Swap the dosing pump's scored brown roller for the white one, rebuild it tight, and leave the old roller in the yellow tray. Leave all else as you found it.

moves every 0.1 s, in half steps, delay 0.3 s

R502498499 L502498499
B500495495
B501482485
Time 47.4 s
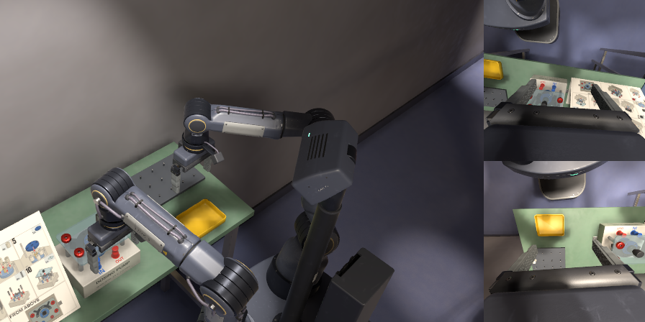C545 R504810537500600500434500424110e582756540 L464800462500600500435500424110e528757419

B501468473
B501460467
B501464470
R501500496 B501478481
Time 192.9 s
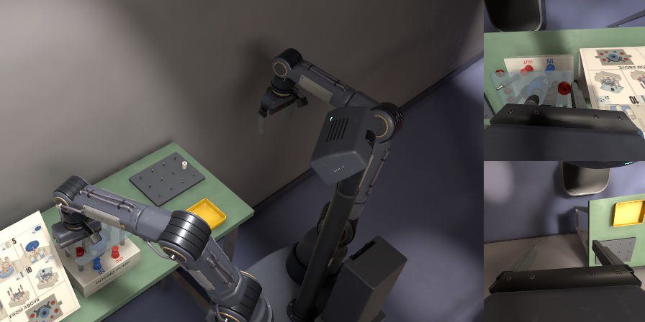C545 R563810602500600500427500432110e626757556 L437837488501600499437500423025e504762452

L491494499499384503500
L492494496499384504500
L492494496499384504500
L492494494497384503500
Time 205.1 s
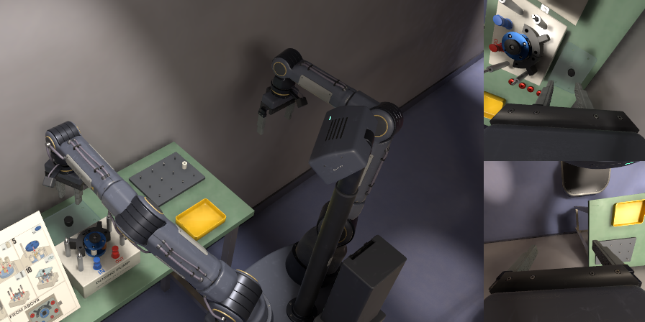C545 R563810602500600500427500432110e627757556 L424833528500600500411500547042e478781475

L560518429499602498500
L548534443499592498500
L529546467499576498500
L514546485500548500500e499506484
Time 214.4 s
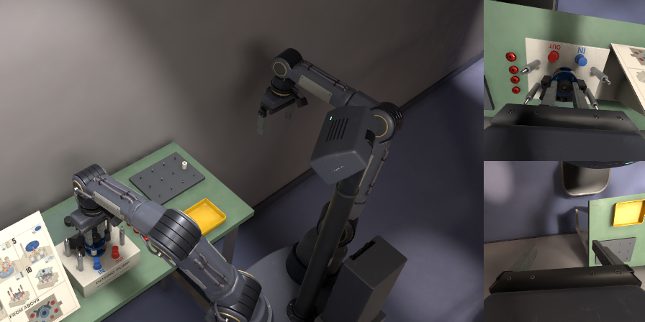C545 R563810602500600500427500432110e626757556 L443844506500600500449500414029e498764454

L497498499500384500500
L497498499500386500500
L497498497500384500500
L497498497498384501500
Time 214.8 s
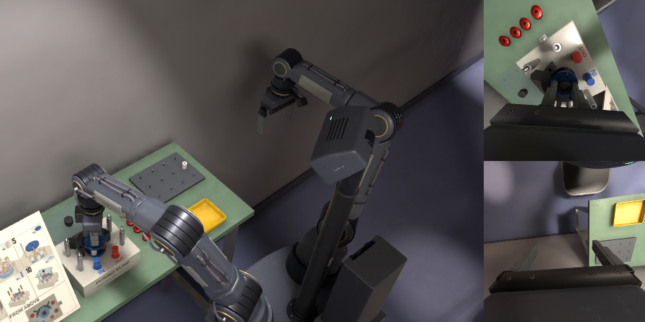C545 R563810602500600500427500432110e626757556 L443844506501600500533500406029e500764456

L499498496498384501500
L499498496498384501500e501500502
L499498496498386501500
L499498496498390501500
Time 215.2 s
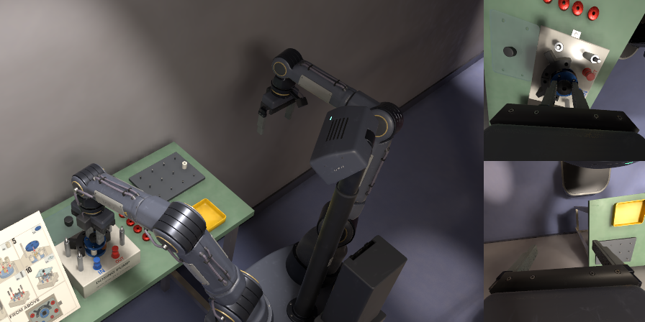C545 R563810602500600500427500432110e626757556 L443844506500600500594500466029e501763458

L499498496498434501500
L501498496500478500500
hold
hold
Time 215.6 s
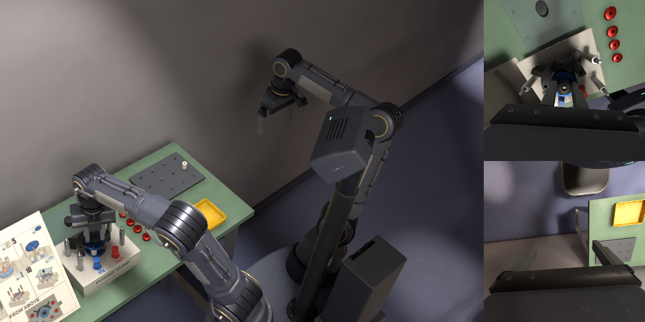C545 R563810602500600500427500432110e627757556 L443844506500600500593500536029e501762458

L501498496500500500510
L501498496500500500508
hold
hold
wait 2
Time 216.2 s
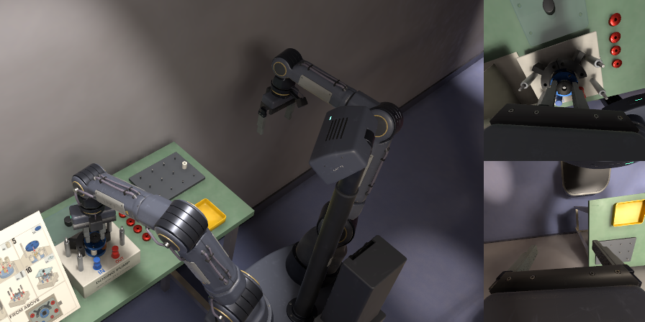C545 R563810602500600500427500432110e627757556 L443844506500600500592500539029e501762458

L502500499500528500500
L502500499500574500500
L502498499500606500500
L502498499500614500500
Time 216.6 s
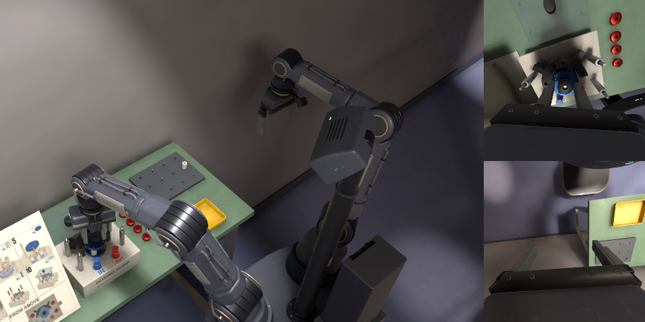C545 R563810602500600500427500432110e627757556 L443844505500600500593500536039e501762458

L502498499500614500500
L502498499500616500500
L502500499500616500500
L502500499501618502500
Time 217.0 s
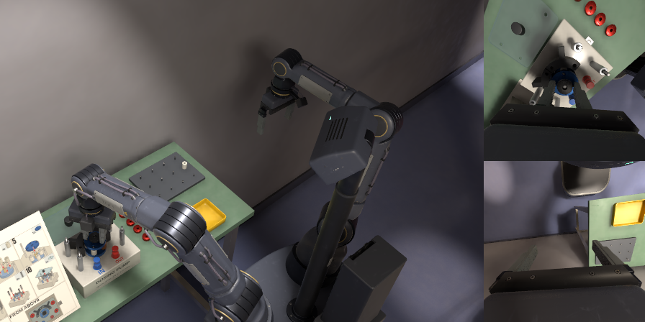C545 R563810602500600500427500432110e627757556 L443844506500600500592500460037e500763457

L501498497501614502500
L501498497500614500500
L502498499500614500500e489508491
L502498499500616500500
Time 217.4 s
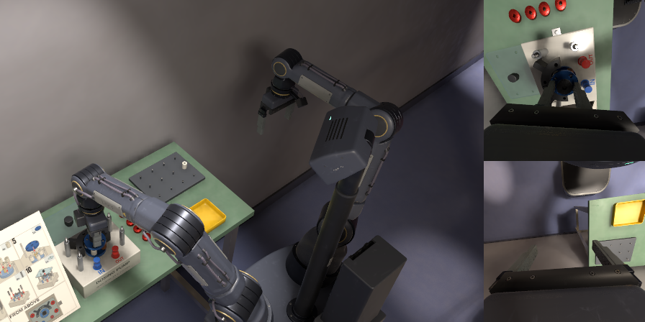C545 R563810602500600500427500432110e627757556 L443844506500600500527500404037e500764456

L502498499500618500500
L502500499500616500500
L502500499500616500500
L502498499500616500500
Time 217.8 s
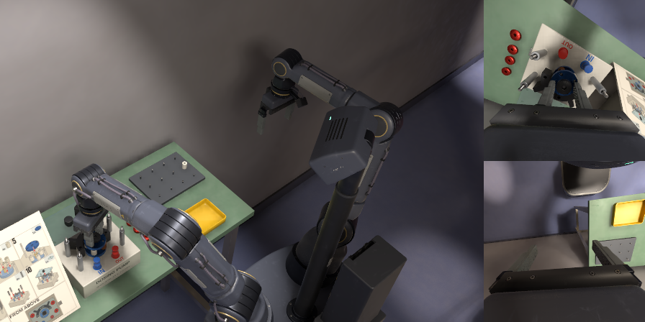C545 R563810602500600500427500432110e627757556 L443844505500600500444500417037e498765454

L501498497501616502500
L502498499501616502500
L502498499500618500500
L502498499500618500500e488508489
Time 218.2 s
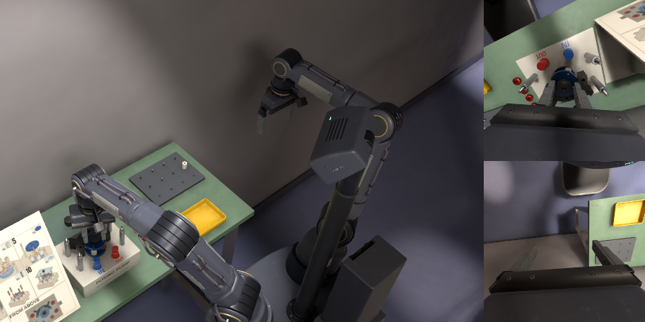C545 R563810602500600500427500432110e627757556 L442844506500600500401500490037e497766453

L502500499500614500500
L502500499500616500500
L502498499500616500500
L501498497500618500500
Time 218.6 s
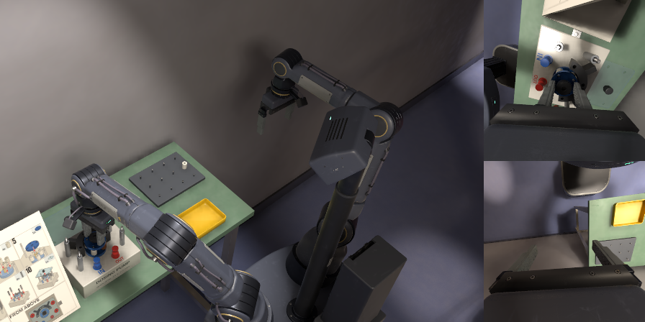C545 R563810602500600500427500432110e627757556 L443844506500600500421500562037e496766451

L501498497500588500464
L502498499502542499500
hold
hold
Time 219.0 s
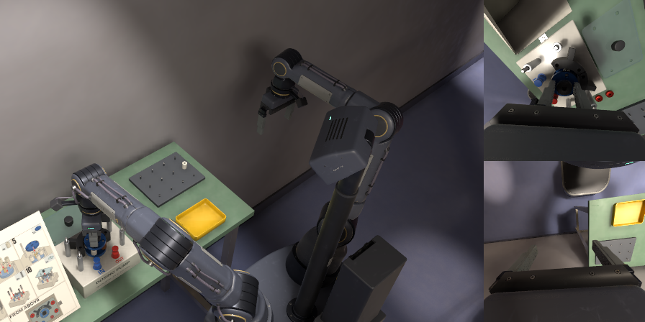C545 R563810602500600500427500432110e627757556 L442844506500600499506501600037e494768449

L502498499501500502500
hold
L501498497498474501500
L501498497498426501500
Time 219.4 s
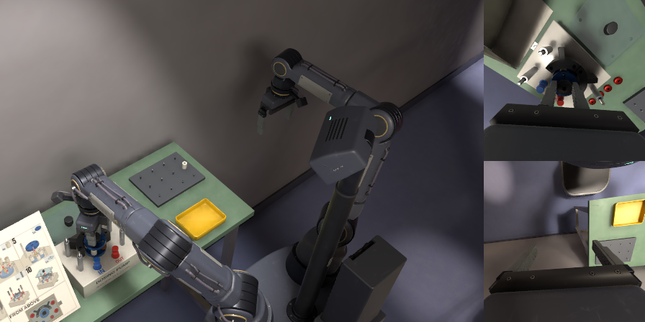C545 R563810602500600500427500432110e627757556 L443844506501600500517500599029e494768449

L501498497500394500500
L501498497498386501500
L502498499498384501500
L502498499500384500500
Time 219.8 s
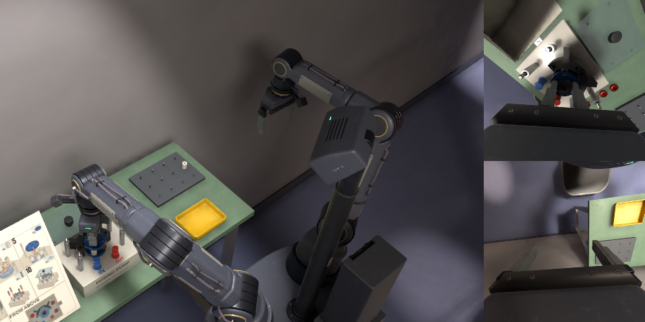C545 R563810602500600500427500432110e627757556 L443844506500600500481500598029e495767450

L502498499499384498500e499500504
L500498500499386498500
L500498500499384498500
L500498500500382500500
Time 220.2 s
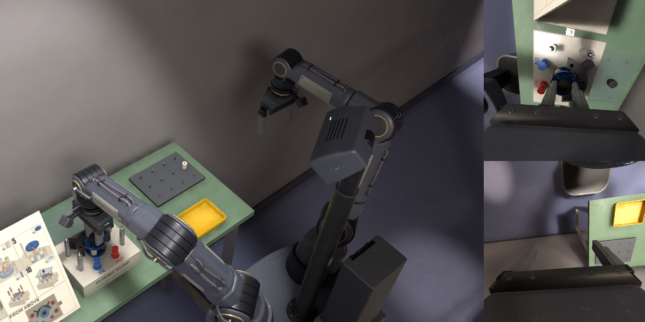C545 R563810602500600500427500432110e626757556 L443844506500600500412500548029e497766452

L500498500500384500500
L500498500500384500500
L498498501500384500500
L497498499500384500500
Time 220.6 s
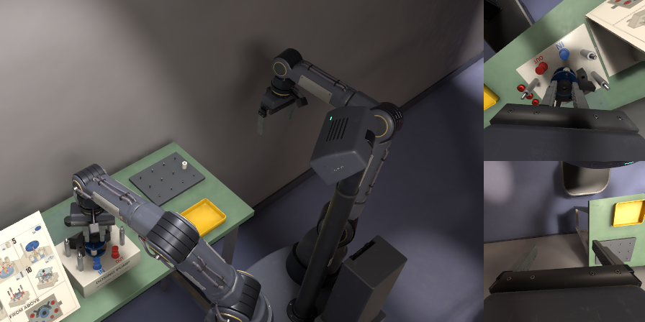C545 R563810602500600500427500432110e626757556 L443844506500600500407500463029e498765453

L497498499500386500500
L497498499500384500500
L497498499501386502500
L497498499501386502500
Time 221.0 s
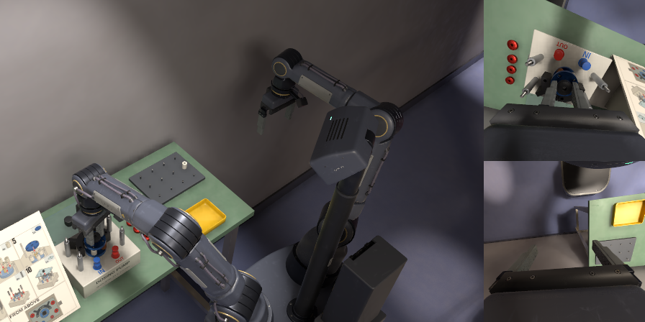C545 R563810602500600500427500432110e626757556 L443844506500600499470500405029e499764455

L497498499500384500500
L497498497498384501500e501500502
L497498497498386501500
L499498496500386500500
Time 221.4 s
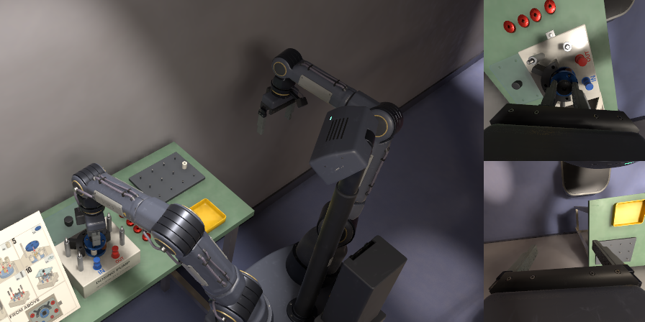C545 R563810602500600500427500432110e626757556 L443844506501600500554500416029e500763457

L499498496498382501500
L499498496498382501500
L499498496500412500500
L499498496500458500500
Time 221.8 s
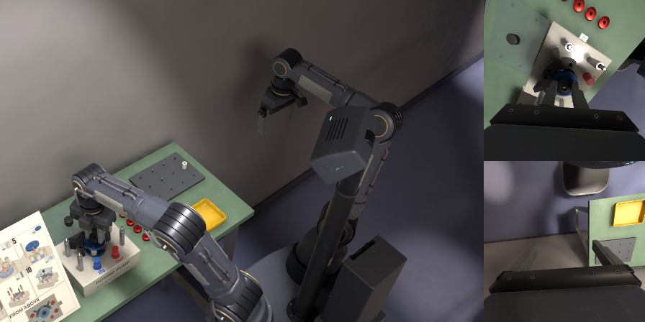C545 R563810602500600500427500432110e626757556 L443844506500600500599500487029e501763458

hold
L501498496500498500500
hold
hold
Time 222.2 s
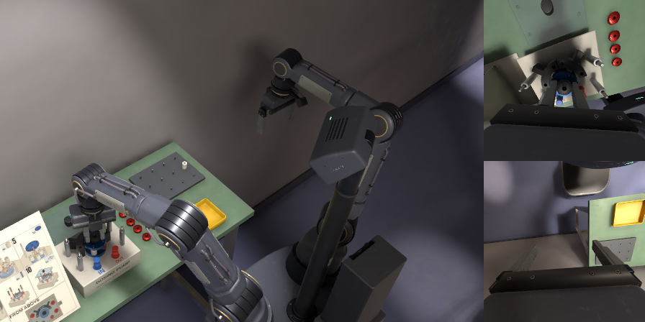C545 R563810602500600500427500432110e627757556 L443844506500600500593500538029e502762459

L501498496500502500510
L501498496500502500507
hold
hold
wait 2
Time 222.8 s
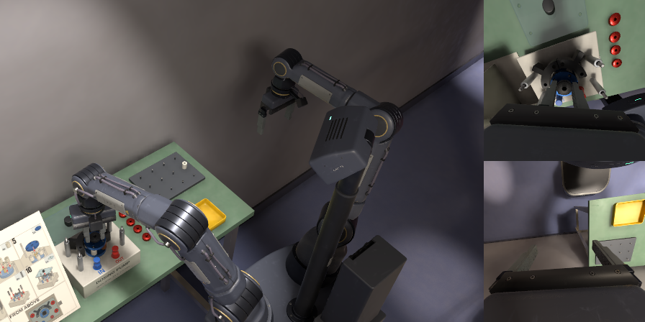C545 R563810602500600500427500432110e627757556 L443844506500600500592500538029e502762459

L503500501500526500500
L502500499500572500500
L502498499500604500500
L502498499500614500500
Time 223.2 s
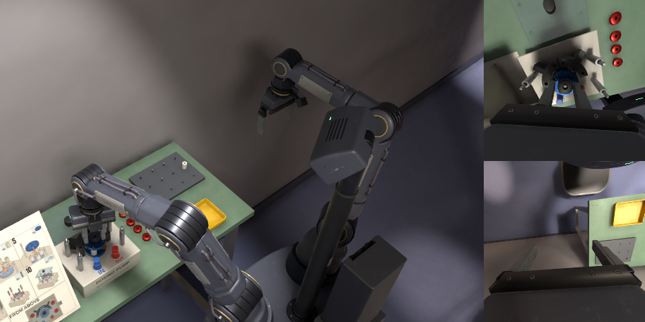C545 R563810602500600500427500432110e627757556 L443844505500600500593500536036e502762458

L502498499500616500500
L501500497500618500500
L502500499500618500500
L502498499500614500500
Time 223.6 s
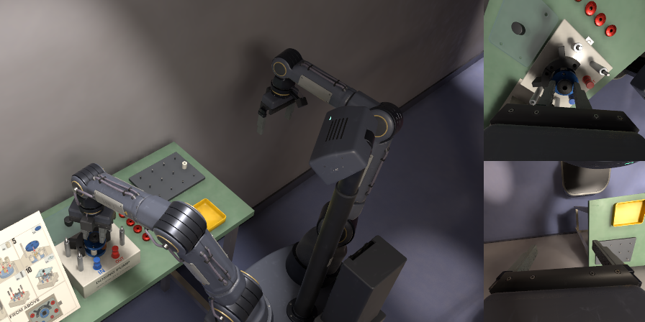C545 R563810602500600500427500432110e627757556 L443844506500600500592500461036e501763457

L502498499500614500500e492506488
L501498497500618500500
L501500497500614500500
L502498499500616500500
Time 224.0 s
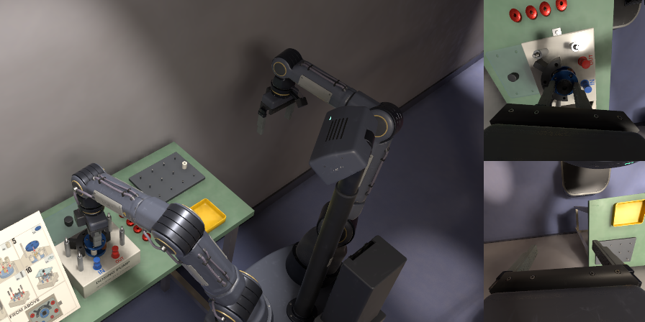C545 R563810602500600500427500432110e627757556 L443844506500600500539500408036e500763457

L502498499500616500500
L502498499502616499500
L502500499502616499500
L502500499500616500500
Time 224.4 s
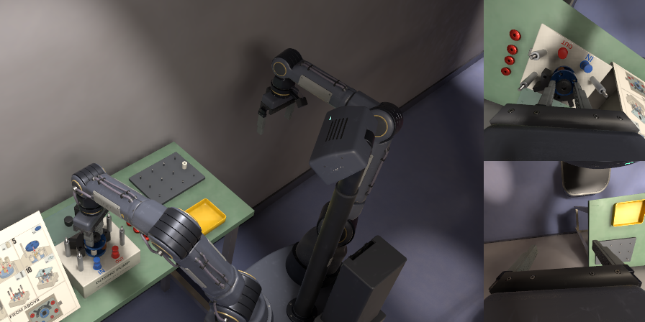C545 R563810602500600500427500432110e627757556 L443844506500600499444500417036e498765454

L502498499501616502500
L502498499501614502500
L501498497500614500500e490508489
L502498499500616500500
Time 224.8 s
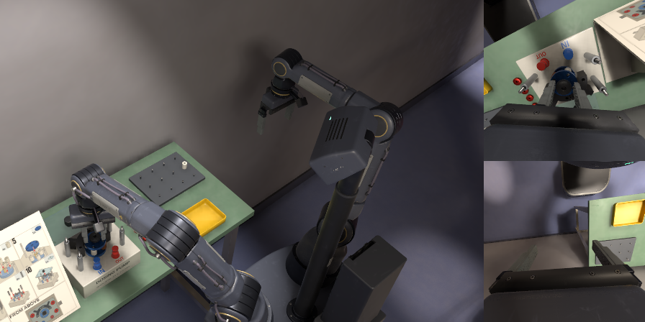C545 R563810602500600500427500432110e627757556 L443844506501600500400501491036e497765453

L500498500500616500500
L502498499500616500500
L502500499500616500500
L504500499500616500500
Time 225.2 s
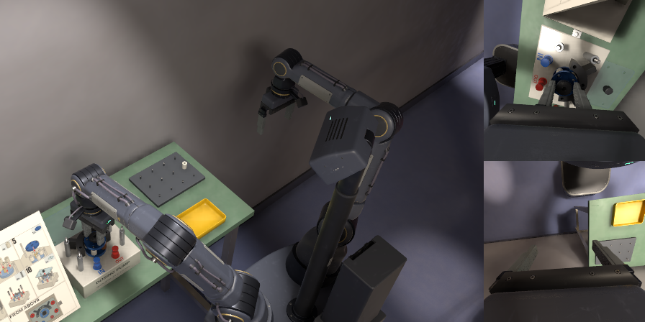C545 R563810602500600500427500432110e627757556 L442844506500600500429500571036e495767451

L502498499502590499464
L501498497503540501500
L501498497501510502500
hold
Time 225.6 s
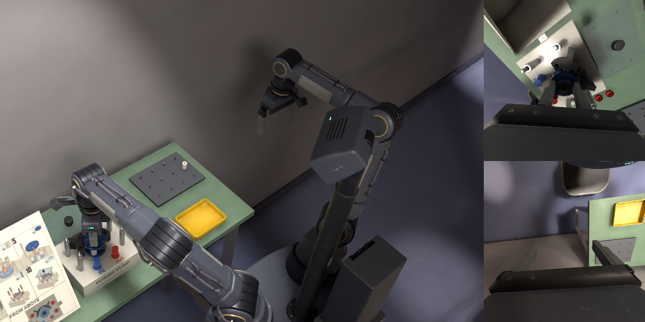C545 R563810602500600500427500432110e627757556 L443844506501600499507501600036e494768449

L502498499
hold
L501498497500472500500
L501498497500426500500
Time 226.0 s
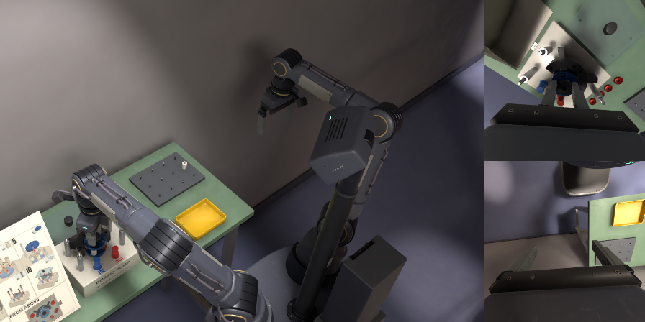C545 R563810602500600500427500432110e627757556 L443844506500600500517500598029e494768449

L501498497498396501500
L501498497500384500500
L502498499500386500500e499498504
L502498499499386498500
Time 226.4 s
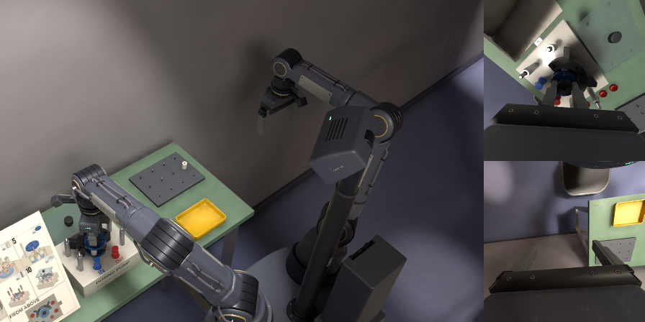C545 R563810602500600500427500432110e627757556 L443844506500600500481500598029e495767450

L502498499500384500500
L500498500500384500500
L500498500499386498500
L500498500499384498500
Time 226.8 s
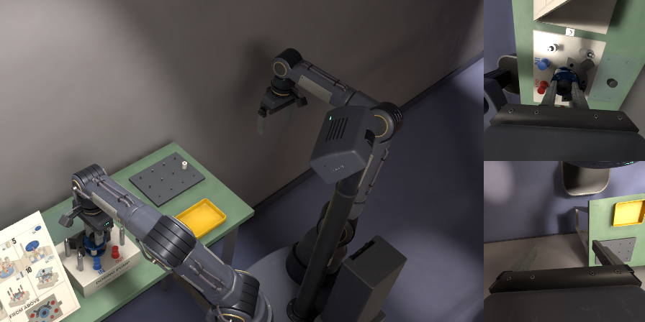C545 R563810602500600500427500432110e627757556 L443844506500600500412500548029e497766451

L500498500500382500500
L500498500500384500500
L499498498500384500500
L497498499500386500500
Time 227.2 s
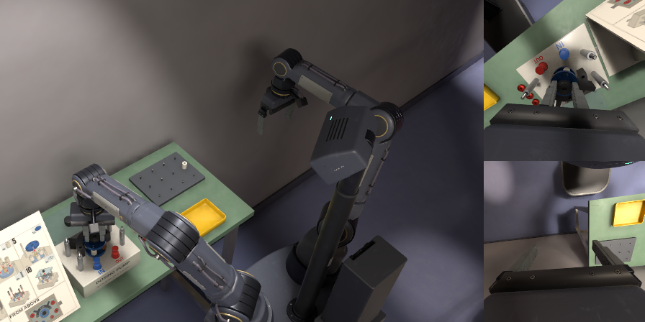C545 R563810602500600500427500432110e626757556 L443844506500600500407500463029e498765453

L497498499500382500500
L497498499500384500500
L497498499500384500500
L497498499501382502500
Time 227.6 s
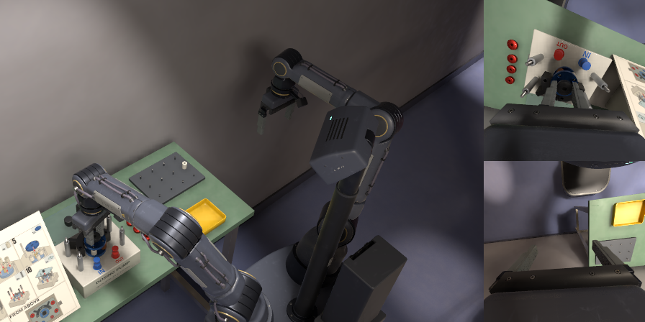C545 R563810602500600500427500432110e626757556 L443844506500600499469500405029e499764455

L497498499501386502500e503500501
L497498497500384500500
L499498496498384501500
L499498496498382501500
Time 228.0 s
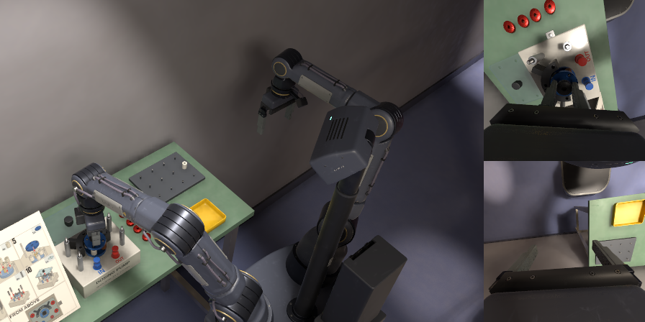C545 R563810602500600500427500432110e626757556 L443844506501600500553500415029e500763457

L499498496498382501500
L499498496498382501500
L499498496498408501500
L499498496498458501500
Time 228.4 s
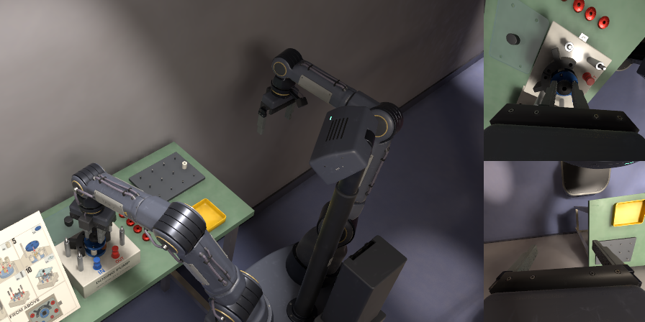C545 R563810602500600500427500432110e626757556 L443844506500600500599500486029e501763458

L501498496500490500500
hold
hold
L501498496498502501510
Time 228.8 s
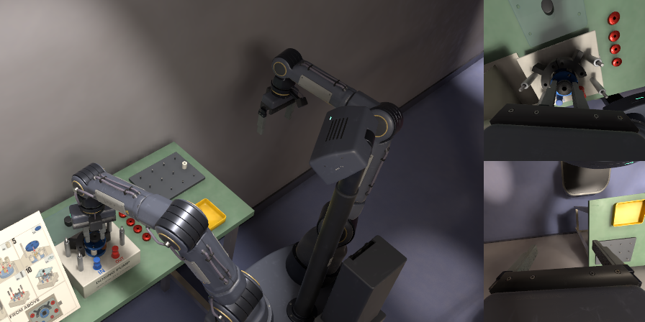C545 R563810602500600500427500432110e627757556 L443844506500600500593500538029e502762459

L501498496498502501507
hold
hold
hold
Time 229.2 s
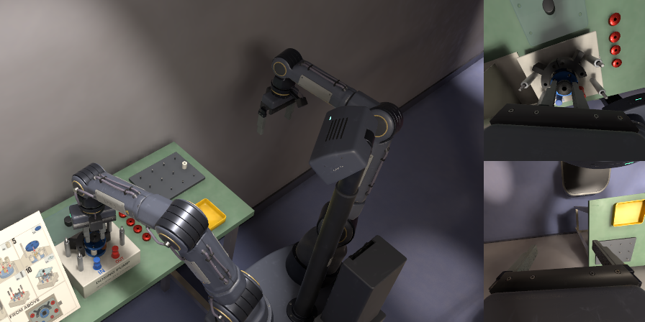C545 R563810602500600500427500432110e627757556 L443844506500600500592500538029e502762459

L502498499500500500500
L502498499500526500500
L502498499500574500500
L502500499500606500500
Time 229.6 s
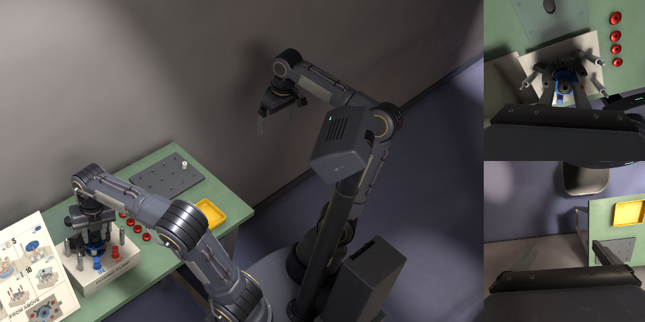C545 R563810602500600500427500432110e627757556 L443843505500600500592500538036e502762459

L502500499500614500500
L502498499500616500500
L502498499500616500500
L502498499500616500500e490506489
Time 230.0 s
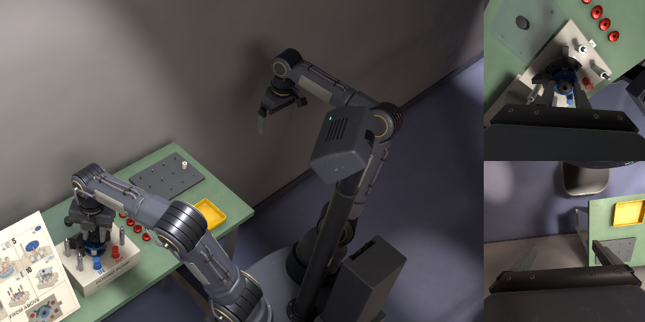C545 R563810602500600500427500432110e627757556 L443843506500600500598500482036e501763458

L502498499500618500500
L501500497500616500500
L502500499500616500500
L502498499500616500500
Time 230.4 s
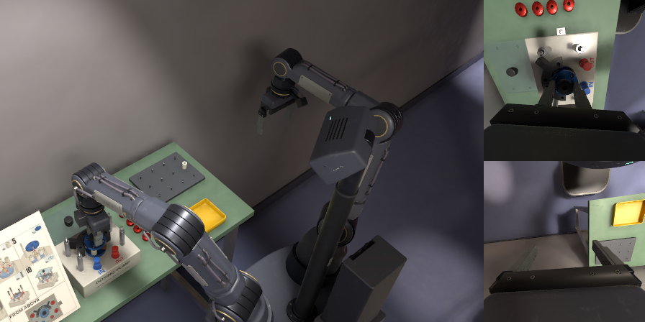C545 R563810602500600500427500432110e627757556 L443843506500600500538500408036e500764456

L502498499500614500500
L502498499500616500500
L502498499500616500500
L502498499500614500500
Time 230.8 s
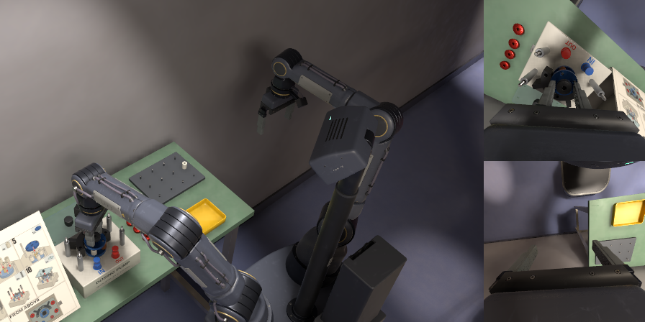C545 R563810602500600500427500432110e627757556 L443843506500600500454500411036e499764455

L501498497500618500500
L501498497500616500500
L501500497500616500500e490508489
L502500499500614500500
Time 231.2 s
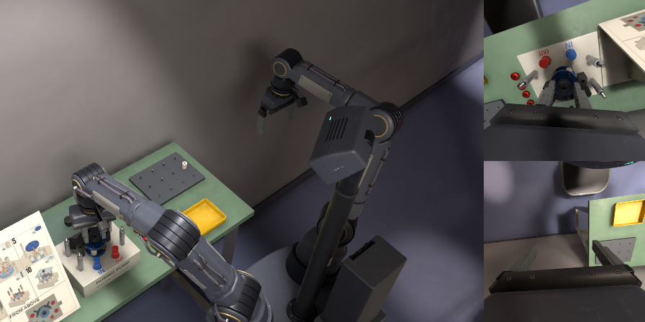C545 R563810602500600500427500432110e627757556 L443843506500600500402500479036e498765453

L502498499500616500500
L502498499500616500500
L502498499502616499500
L502498499502614499500
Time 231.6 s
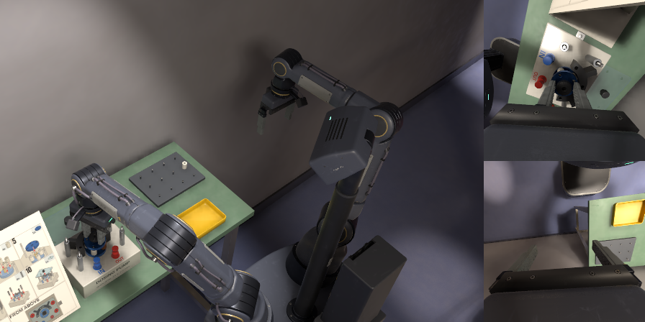C545 R563810602500600500427500432110e627757556 L443843506500600499421501562036e496766451

L502498499501614502500
L502500499501590502465
L502500499500544500500
hold
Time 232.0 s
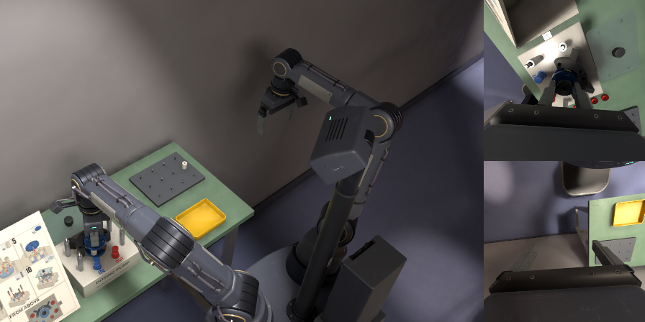C545 R563810602500600500427500432110e627757556 L442843506500600500497500600036e495767450

hold
L501498497500500500500
hold
L501496497500474500500
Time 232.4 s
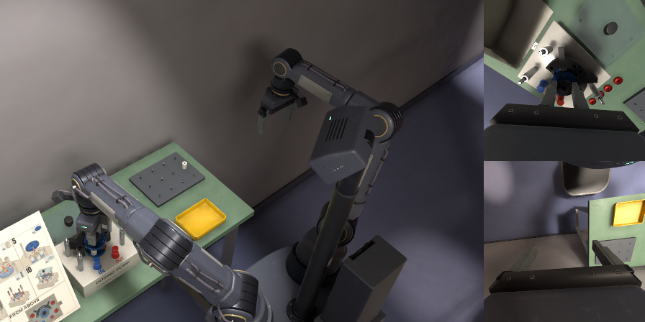C545 R563810602500600500427500432110e627757556 L443844506500600500517500599029e494768449

L501496497500426500500
L501496497500394500500e504498505
L501496497500384500500
L502496499500384500500
L502496499500384500500
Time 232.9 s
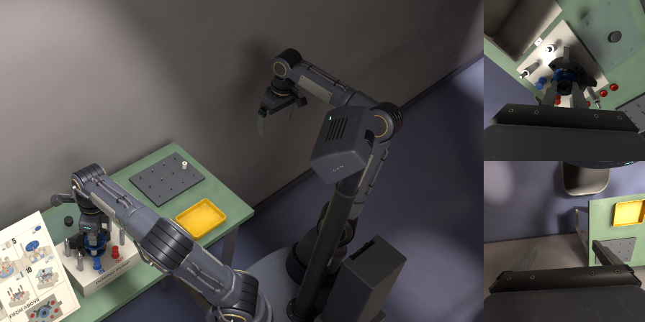C545 R563810602500600500427500432110e627757556 L443843506500600500481500598029e495767450

L502496499500384500500
L500494500500382500500
L500494500500382500500
L500494500500384500500
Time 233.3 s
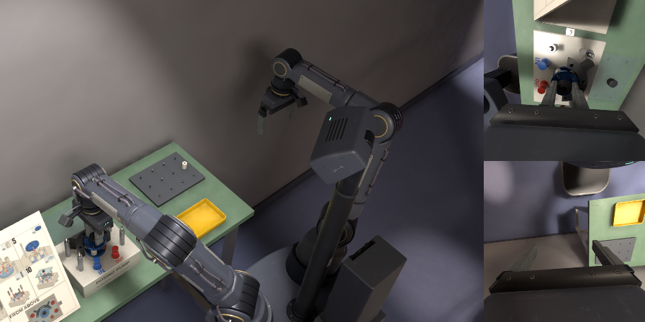C545 R563810602500600500427500432110e627757556 L443843506500600500413500549029e497766452

L500494500500384500500
L500494500500386500500
L499494498500382500500
L497494499500384500500
